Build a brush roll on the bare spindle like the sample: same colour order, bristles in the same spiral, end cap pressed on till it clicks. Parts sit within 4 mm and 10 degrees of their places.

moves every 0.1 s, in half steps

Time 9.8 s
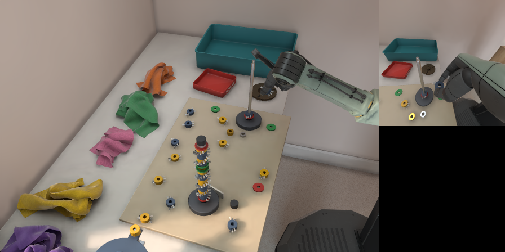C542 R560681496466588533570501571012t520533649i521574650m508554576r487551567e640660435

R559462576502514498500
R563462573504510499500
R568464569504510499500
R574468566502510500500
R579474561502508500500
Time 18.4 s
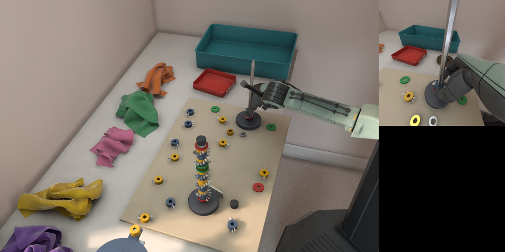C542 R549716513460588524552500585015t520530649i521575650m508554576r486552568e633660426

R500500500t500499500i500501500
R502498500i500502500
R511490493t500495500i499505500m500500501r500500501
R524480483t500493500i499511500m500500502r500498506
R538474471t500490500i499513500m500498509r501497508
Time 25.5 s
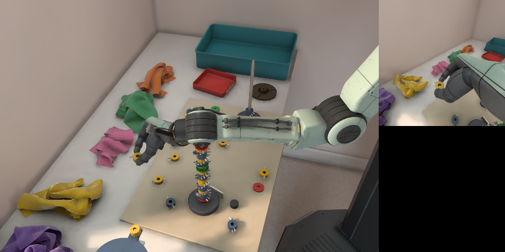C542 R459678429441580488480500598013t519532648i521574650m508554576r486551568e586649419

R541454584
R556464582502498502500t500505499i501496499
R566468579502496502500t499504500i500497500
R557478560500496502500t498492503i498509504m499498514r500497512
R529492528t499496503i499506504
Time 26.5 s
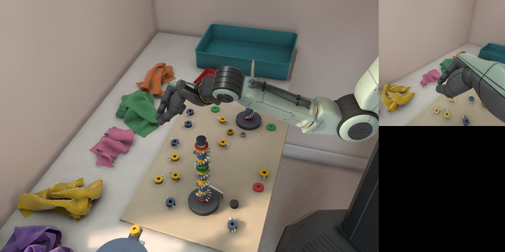C542 R474668451440579486478500598000t520545649i523563651m508552590r487548580e600655427

R509508509500502498500t500497500i499507500
R519520523501504496500t500493500i499510499
R531534538501508494500t500490500i499513499
R540542550501510492500t500489500i498513500
R549548559501512490500t500489500i498512500
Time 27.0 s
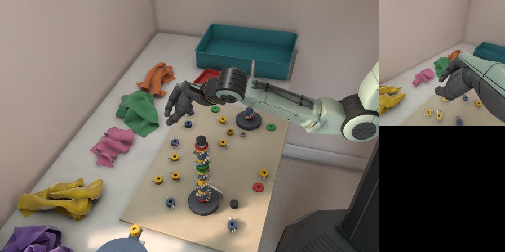C542 R481675459443581490483500599009t519536649i521576650m508553590r487548580e604656428

R553550561502514488500t500489500i498511500
R552554563502516486500t500488500i499511500
R550552563502518484500i499508500
R553552561502522482500i500505500
R553552561501524478500
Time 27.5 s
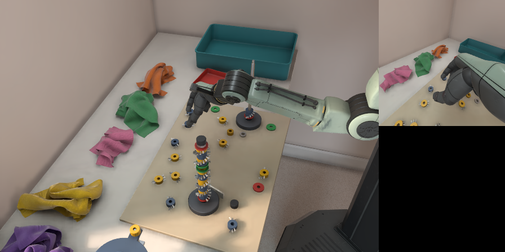C542 R494688476452588498497501600031t519522649i520590650m508553590r487548580e609657430

R550552563499524478500
R548552565499524478500
R550552565499522480500
R548552565498520484500
R550554565498516486500
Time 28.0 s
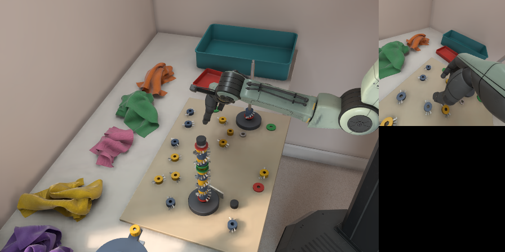C542 R510705496472596506521500598032t519521649i520592650m508553590r487548580e605656435

R550554565498514488500
R547554561499512492500
R539550554499510494500
R529544538499510494500
R519536525501508496500
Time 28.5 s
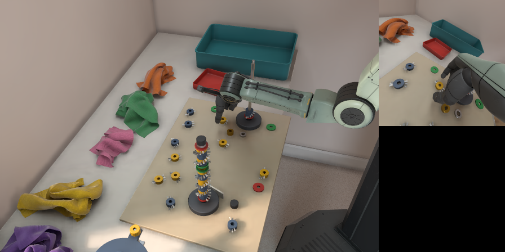C542 R522719511480598506531501595032t519521649i520592650m508553590r487548580e604655440

R510522513501504496500
R503508504
hold
hold
hold
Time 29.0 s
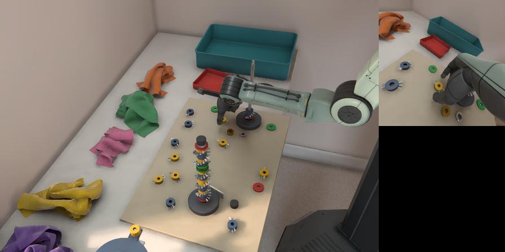C542 R523723513482598506533500594032t519521649i520592650m508553590r487548580e603655441

R504506503t500504500i500498500
R505514505t500507500i500495500
R505518507
R503518504t500505500i500495500
R504516503t500504500i500495500
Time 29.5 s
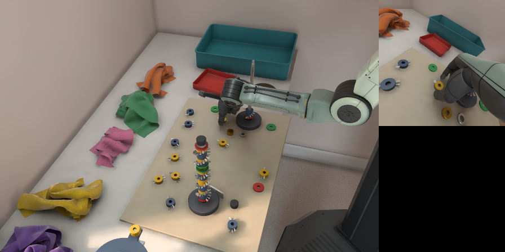C542 R524727514482598506533500594022t520528649i520587650m508552590r487548580e603654441

R502514500i500495500
R500508500t500504500i500495500
Rt500504500i500495500
Rt500504500i500494500
Rt500505500i500494500
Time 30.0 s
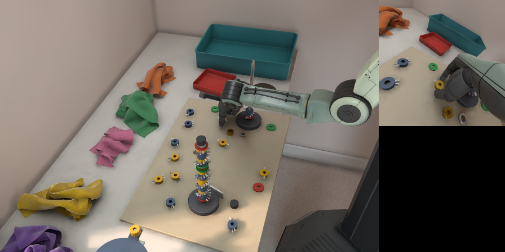C542 R524728514482598506533500594016t519531649i520579650m508552590r487548580e603654441

Rt500506500i500494500
Rt501507500i501494500
Rt501506499i501496499
R502502500t501511497i501491497m500500497r500500498
R502488500t502517495i502486495m500499496r500500496
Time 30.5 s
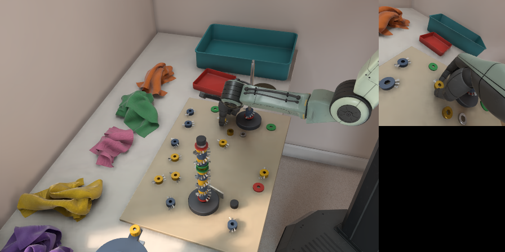C542 R524727514482598506533500594012t519533649i521576650m508553588r487548579e603654441

R500470502t501518495i502485495m500500496
R493450509500490498500t501512497i502489497m500500496r500500496
R488436517501478496500t500507498i501493498m500500496r500500497
R482422530499472496500m500500496r500500497
R485414540499468496500m500500496r500501497
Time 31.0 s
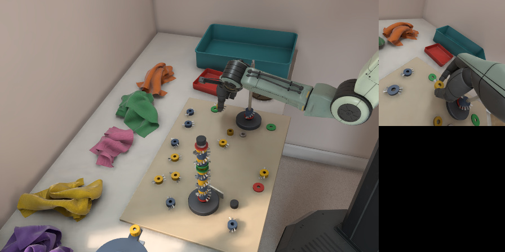C542 R521710519484599503517500599012t519533649i521576650m508553582r487548573e604655442

R494412544501466496500t501509498m500500496r500501497
R509414541500466498500m500500496r500501497
R521412537500466498500t501510498i502491498r500501497
R530410530500466498500t501512497i502489497m500501497
R539412523500466500500t501513497i502488497r500501498
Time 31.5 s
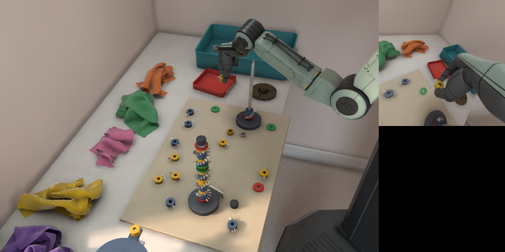C542 R526686529486599498484500599012t519533649i521576650m508553577r486550568e606654447

R546414518500466500500t501515497i502486496r500502499
R551416511500466500500t501516496i502484495
R552416503498466500500
R555420493498466500500
R559428483498466502500
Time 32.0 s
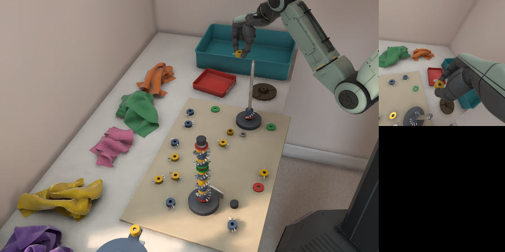C542 R541663530486599494453499588012t519534649i521576650m508554576r486552568e611654452

R558444469498466502500
R556458459496466501500
R549480452496472503500
R540498453496478503500
R527508463494484501500
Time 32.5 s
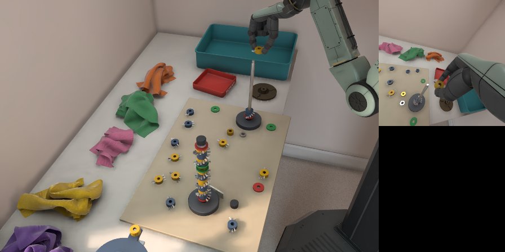C542 R554655518486598489431498573012t519534649i521576650m508554576r486552568e619656450

R517508478496490499500
R508508489t501513497i502487496m500501500
Rt501508498i501491498
R500502498t501507498i501493498
R500500498498500500500
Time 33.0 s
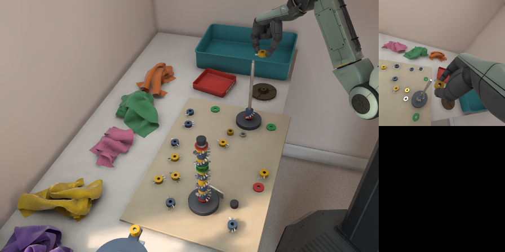C542 R556656516486598487429500570013t520533649i521576650m508554576r486552568e620657448

R500500500
Rm500499501
hold
hold
R489500494
R477500491502498500500
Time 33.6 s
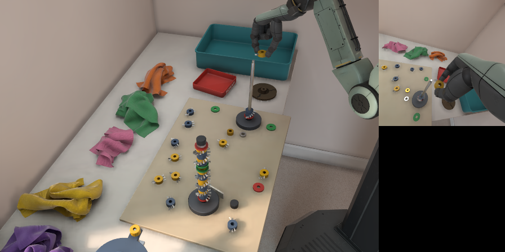C542 R556656516486598486429500570013t520533649i521576650m508553577r486552568e620657449

R471502490502496500500
R473502490502496500500
R479504493
R487506494
R492508497
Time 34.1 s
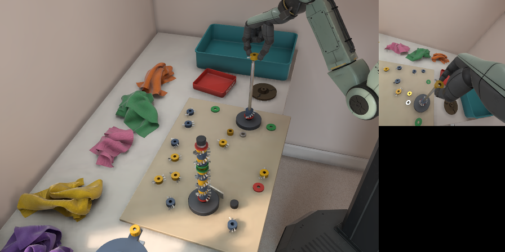C542 R549658514487598487427499569013t520533649i521576650m508553577r486552568e618657448

R496510497
R500512500500498500500
R500514500
R500516500
R500518498
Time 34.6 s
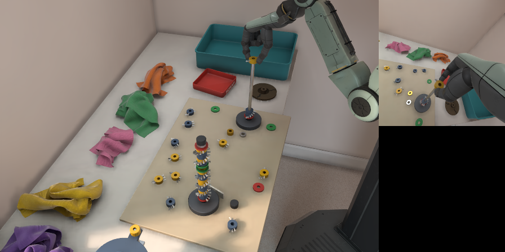C542 R548661513487598487427499568013t520533649i521576650m508553577r486552568e619657446

R500530498
R502544500500500502500
R504564503491500511500
R503580504482502518500
R505592505482502518500t500508498i501492498r500499501
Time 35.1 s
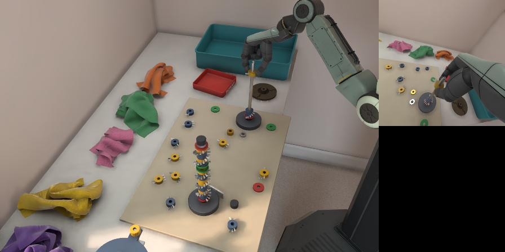C542 R548676513480596480427499568013t520533649i521576650m508553577r486552568e624659441

R503598504488500513500t500510498i501490497
R502602500t500511498i501489497m500501499r499500500
R500598500t501513497i502487496r500501499
R500588500t501514496i502486496
R500574500t501516496i502485496
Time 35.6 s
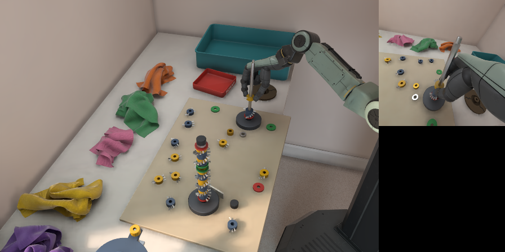C542 R548702514475593474427500568012t519533649i521575650m508554576r486552568e628660436

R502556500
R500540500
R500524500t501513497i502487496
R500512500t501511498i502488497
R500504500500500502500t501507499i501493498
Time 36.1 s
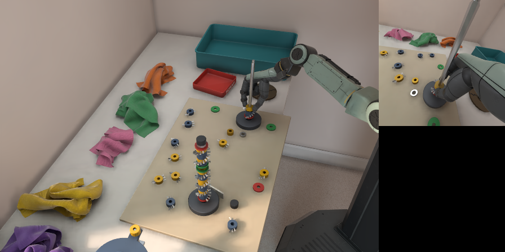C542 R548712514475593474427499568012t519534649i521575650m508554576r486552567e628660435

hold
Rm500500501r500499500
Rr500499501
Rt501506499i501495499
R500502500t500502500i500498500r500501500
Rt500499500i500501500m500500499
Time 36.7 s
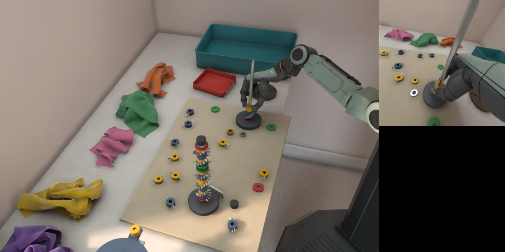C542 R548713514474593474427499568013t519533649i521576650m508554576r486551568e628660435

hold
Rt500499500
Rt500499500i500501500
R502498500t500497500i499503500
R511490509t500494500i499507500m500498503r500498503
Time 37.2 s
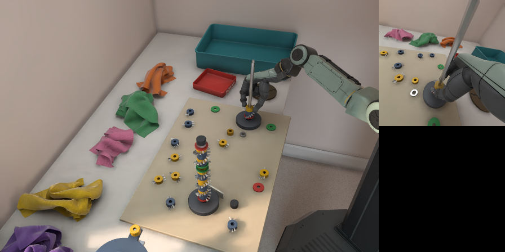C542 R548713514474593474427499568017t519530649i521578650m508554575r486552568e628660435

R518482520t501492500i499510500m500499505r500497507
R522474535500500498500t500491500i499511500m500499510r500497508
R516470546t501495500m500499509r500498507
R493466554503500496500m500500507r500499505
R463462554504502497500m500500504
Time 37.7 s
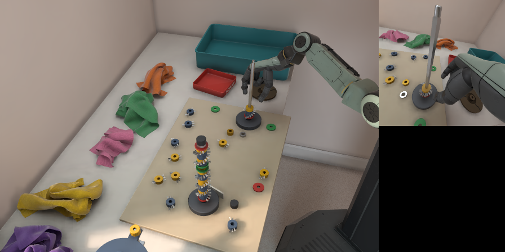C542 R552707522475594475427499568031t519521649i519591650m508552586r487548577e626659443

R436462546504506497500r500500502
R416464538503510496500m500500502
R406468526503516496500
R399474517504520497500
R399486501504522497500
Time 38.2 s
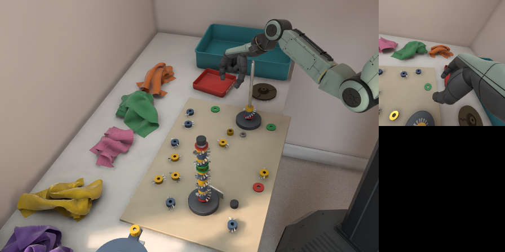C542 R531697533477595479434500575032t520521649i519592650m508552589r487548579e613654454

R399498489504526497500
R402516479504530499500
R407534472502532498500
R419554469502530500500
R433570473499526504500
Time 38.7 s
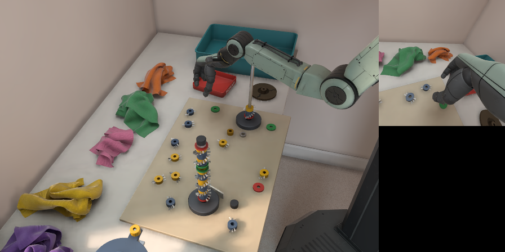C542 R502703528475596488458500591032t520521649i519592650m508552589r487548579e599650454

R452582484499522508500
R468580496499518510500
R486566502497514510500
R495546505497510510500
R501526504499506506500
